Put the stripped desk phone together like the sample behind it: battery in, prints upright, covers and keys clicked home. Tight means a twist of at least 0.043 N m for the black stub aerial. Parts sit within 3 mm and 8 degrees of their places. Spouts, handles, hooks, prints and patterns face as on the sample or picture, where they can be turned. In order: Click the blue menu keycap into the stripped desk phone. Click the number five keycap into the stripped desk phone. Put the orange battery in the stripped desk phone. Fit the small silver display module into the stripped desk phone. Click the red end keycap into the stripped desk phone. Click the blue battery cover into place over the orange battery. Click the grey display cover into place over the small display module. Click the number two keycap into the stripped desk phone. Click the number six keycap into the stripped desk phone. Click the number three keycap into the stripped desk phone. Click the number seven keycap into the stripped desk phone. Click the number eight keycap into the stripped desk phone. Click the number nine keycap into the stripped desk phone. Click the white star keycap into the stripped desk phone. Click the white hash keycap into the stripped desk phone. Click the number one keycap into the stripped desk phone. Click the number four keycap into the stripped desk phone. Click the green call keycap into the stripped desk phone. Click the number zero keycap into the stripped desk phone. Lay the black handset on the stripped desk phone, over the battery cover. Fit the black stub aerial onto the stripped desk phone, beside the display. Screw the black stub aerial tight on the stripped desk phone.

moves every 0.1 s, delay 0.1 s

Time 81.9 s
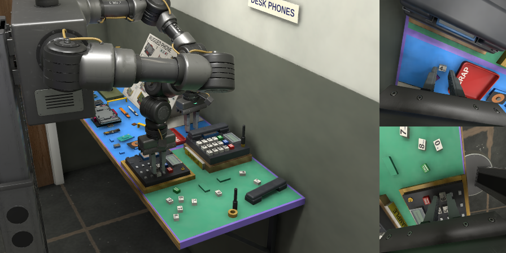C527 R476710582500600500412500453020e519614549 L503714662500600500420501439028e469607696

R537492500500506500500 L500500500
R549496504500508500500
R556499506500510500500
R558499508500510500500e505489483
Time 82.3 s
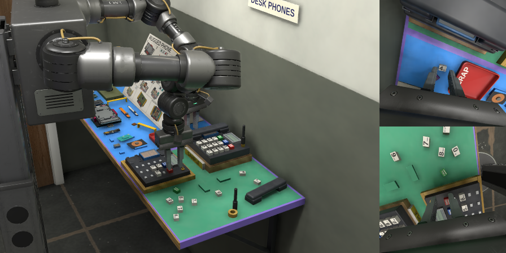C527 R492707583500600500408500461028e522609541 L503714662500600500420501439028e469607696

R557500509500510500500e503491490
R557500510500510500500e501496496
R556501510500510500500e500499502
R556502510500510499500e499501508
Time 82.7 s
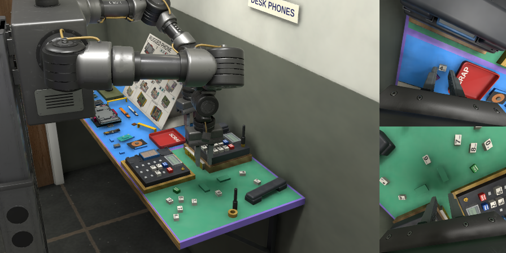C527 R516707587499600500403499475028e523606536 L503714662500600500420501439028e469607696

R555505511501510499500e498503514
R555505513501511499500
R546509511500510499500
R533513509500508499500
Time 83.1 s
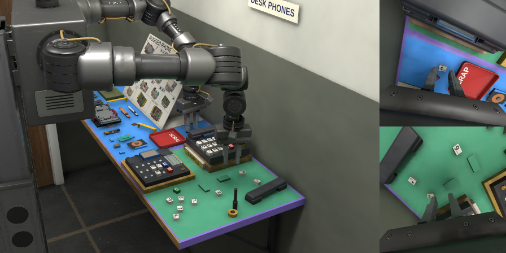C527 R538709592500600500401500489028e522607541 L503714662500600500420501439028e469607697

R519514506500506499500
R509511503
R502507500
hold
